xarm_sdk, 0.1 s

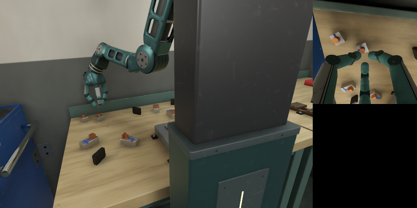R 442 279 86, 0 0 -100, -35 -94 0, 19, tips 0 -18 153, 15 9 153, -16 9 152. Base. Camera -382 226 366, 90 -25 -36, -28 -96 -5
arm.set_servo_cartesian([442.1, 279.5, 86.4, 179.8, 0.2, -20.5])
arm.set_gripper_position(108)
arm.move_thumb(0.0, -17.9, 152.5)
arm.move_index(14.9, 8.6, 152.5)
arm.move_middle(-15.6, 9.0, 152.4)
base.move(0.0, 0.0, 0.0)

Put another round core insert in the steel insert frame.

arm.set_servo_cartesian([440.8, 290.2, 85.4, 180.3, 0.2, -19.5])
arm.set_gripper_position(111)
arm.move_thumb(0.0, -18.1, 152.6)
arm.move_index(14.9, 9.2, 152.6)
arm.move_middle(-15.9, 9.1, 152.5)
base.move(-0.2, 0.0, 0.0)
